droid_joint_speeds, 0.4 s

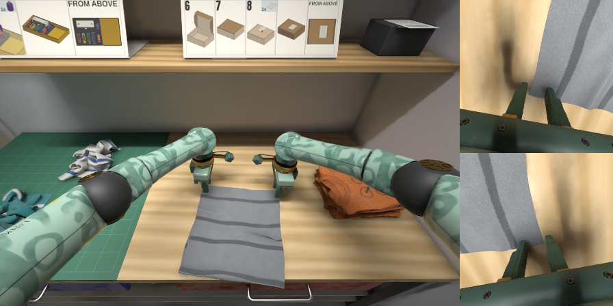R joints 78 21 -95 60 104 -84 -23, 572 -168 798, 0 1 -100, 100 -3 0, 30. L joints 71 2 -73 38 90 -95 -33, 594 85 797, -1 0 -100, -99 10 1, 30. Torso joints 327. Base. Head 0 43. Camera 154 0 1368, 73 0 -68, 0 -100 0

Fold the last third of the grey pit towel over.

[-0.02, -0.02, 0.00, -0.04, -0.02, 0.02, -0.03, 0.72, -0.01, -0.04, 0.00, -0.09, -0.03, 0.05, -0.07, 0.73, 0.000, 0.000, 0.000, 0.000, 0.00, 0.00]
